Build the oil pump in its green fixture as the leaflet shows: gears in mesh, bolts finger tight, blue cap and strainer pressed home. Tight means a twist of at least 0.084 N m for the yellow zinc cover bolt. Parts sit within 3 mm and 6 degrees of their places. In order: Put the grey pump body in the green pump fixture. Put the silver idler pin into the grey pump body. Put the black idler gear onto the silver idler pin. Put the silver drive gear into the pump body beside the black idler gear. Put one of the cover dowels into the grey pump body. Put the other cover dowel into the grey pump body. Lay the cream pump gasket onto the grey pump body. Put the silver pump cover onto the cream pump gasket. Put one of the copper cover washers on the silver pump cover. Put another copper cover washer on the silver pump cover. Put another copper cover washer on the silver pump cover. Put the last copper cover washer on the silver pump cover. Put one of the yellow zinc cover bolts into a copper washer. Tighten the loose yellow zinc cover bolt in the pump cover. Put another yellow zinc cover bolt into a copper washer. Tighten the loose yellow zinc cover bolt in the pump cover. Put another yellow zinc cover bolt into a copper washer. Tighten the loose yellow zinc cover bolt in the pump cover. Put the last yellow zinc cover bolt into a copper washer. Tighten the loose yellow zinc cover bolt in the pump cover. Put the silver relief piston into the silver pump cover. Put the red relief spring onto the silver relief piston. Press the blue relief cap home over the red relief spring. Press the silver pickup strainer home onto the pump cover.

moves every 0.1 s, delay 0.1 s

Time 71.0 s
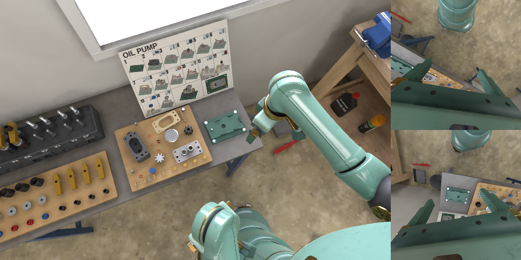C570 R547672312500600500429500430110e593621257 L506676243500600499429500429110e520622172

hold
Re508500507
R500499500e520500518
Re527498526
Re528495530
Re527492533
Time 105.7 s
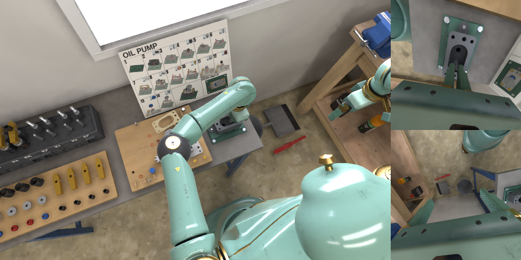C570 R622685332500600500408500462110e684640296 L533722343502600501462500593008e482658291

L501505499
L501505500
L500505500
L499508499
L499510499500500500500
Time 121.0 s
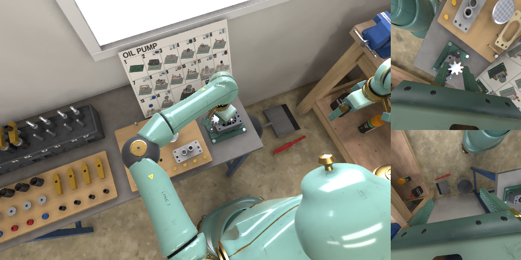C570 R622685332500600500408500462110e684640296 L518705335500600499430501572035e464643285

L523521512
L507527504
L499523500501501499500
L499514500
L500506499
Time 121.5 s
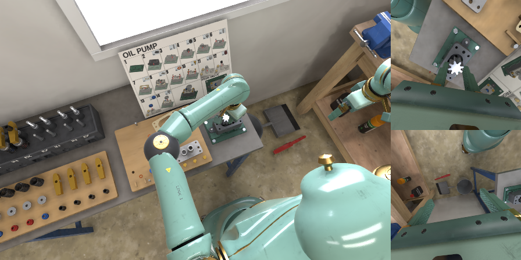C570 R622685332500600500408500462110e684640296 L526716340500600499431501572035e475650290

L500501499
hold
hold
hold
hold
L500501500
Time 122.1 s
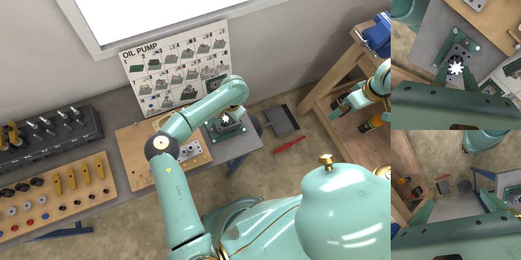C570 R622685332500600500408500462110e684640296 L526717340500600500431501572035e475652290

L499502500
L499503499
L500503499
L500504499
L500504500
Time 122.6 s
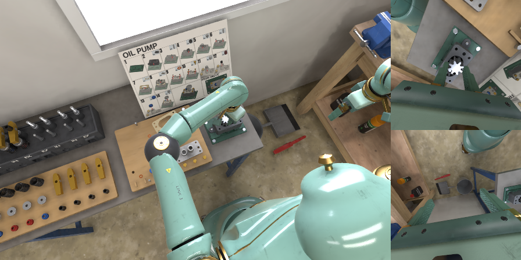C570 R622685332500600500408500462110e684640296 L526719340501600500431501572035e475653289

L500504500
L500504499
L500504499
L500504500
L500504500
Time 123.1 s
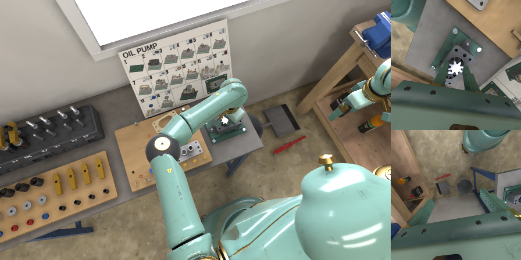C570 R622685332500600500408500462110e684640296 L526721340500600500431501572035e475654289

L500504499
L500504499
L500504500
hold
hold
